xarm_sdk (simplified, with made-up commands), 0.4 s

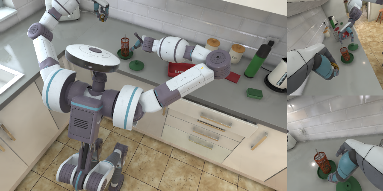R 674 -34 1054, 15 67 -73, 98 -22 0, 53, tips 21 8 153, 21 108 155, 9 54 93. L 765 243 1164, -11 -3 -99, -22 98 0, 2, tips 22 -43 153, 24 -75 155, 9 -56 78. Camera -503 -380 1958, 63 13 -76, 27 -96 6
right.set_servo_cartesian([673.7, -34.1, 1053.6, -179.8, -42.9, 77.3])
right.set_gripper_position(377)
right.move_thumb(21.2, 8.1, 153.3)
right.move_index(21.2, 108.4, 154.8)
right.move_middle(8.6, 54.1, 92.9)
left.set_servo_cartesian([765.3, 242.5, 1163.9, -179.9, -6.3, -167.3])
left.set_gripper_position(15)
left.move_thumb(22.1, -43.2, 152.6)
left.move_index(24.0, -75.0, 154.6)
left.move_middle(8.8, -56.3, 78.3)

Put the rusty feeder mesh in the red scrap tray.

right.set_servo_cartesian([710.0, 5.2, 1088.9, -179.9, -43.0, 76.9])
right.set_gripper_position(381)
right.move_thumb(21.1, 8.0, 153.2)
right.move_index(21.3, 108.8, 154.8)
right.move_middle(8.6, 53.8, 92.4)
left.set_servo_cartesian([765.0, 242.2, 1164.4, -179.9, -6.3, -167.3])
left.set_gripper_position(0)
left.move_thumb(23.8, -59.7, 147.6)
left.move_index(26.7, -57.3, 148.7)
left.move_middle(8.8, -56.4, 78.2)
